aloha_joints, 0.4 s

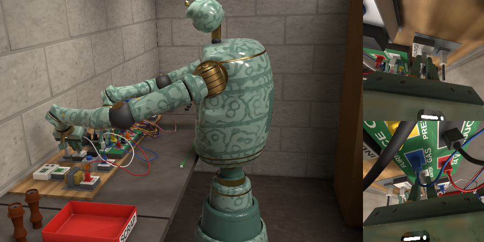R joints 71 6 -74 67 103 -74 -15, 526 99 66, 1 57 -82, -100 2 0, 15. L joints 75 26 -68 49 127 -90 -50, 614 169 65, 1 -56 -83, 100 -1 2, 15. Torso joints 362. Base. Camera -125 1532 641, 20 -93 -31, -98 -20 -4
[1.301, 0.459, -1.183, 0.849, 2.223, -1.577, -0.872, 0.13, 1.245, 0.107, -1.284, 1.172, 1.797, -1.299, -0.268, 0.13, 0.362, 0.000, 0.000, 0.000]

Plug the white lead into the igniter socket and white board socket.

[1.285, 0.433, -1.174, 0.786, 2.218, -1.572, -0.921, 0.00, 1.222, 0.094, -1.282, 1.132, 1.786, -1.279, -0.310, 0.00, 0.362, 0.000, 0.000, 0.000]
